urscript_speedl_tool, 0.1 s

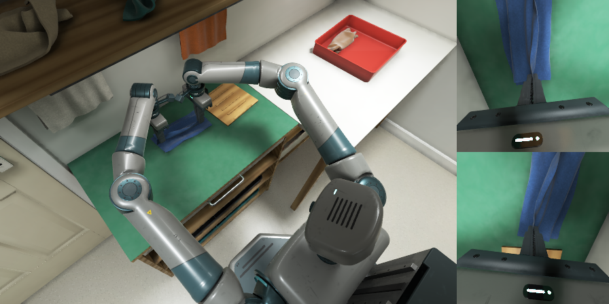R -119 867 700, 0 100 0, -67 0 74, 3. L -275 866 595, 0 100 1, 67 1 -74, 3. Base. Camera 903, 0 85 52, 100 0 0

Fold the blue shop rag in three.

speedl(in_tool([0.002, 0.014, -0.033, 0.00, 0.00, 0.00]), a=5) # right
rq_move(255) # right
speedl(in_tool([0.005, 0.004, -0.038, 0.00, 0.00, 0.00]), a=5) # left
rq_move(244) # left
set_base([0.000, 0.000, 0.00])
